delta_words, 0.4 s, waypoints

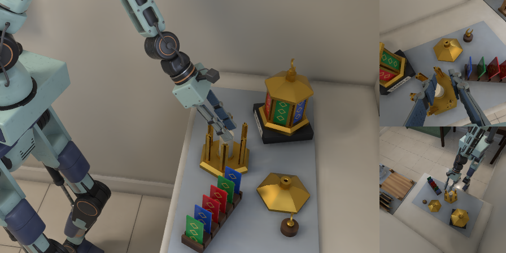R 99 896 890, 58 79 -19, -28 -2 -96, 32. Base. Camera 1073, 0 71 71, 100 0 0

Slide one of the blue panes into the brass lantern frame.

R left 2 down 4 near 74 tipnear 1 cw 16 tipleft 2 close 9 B500500500
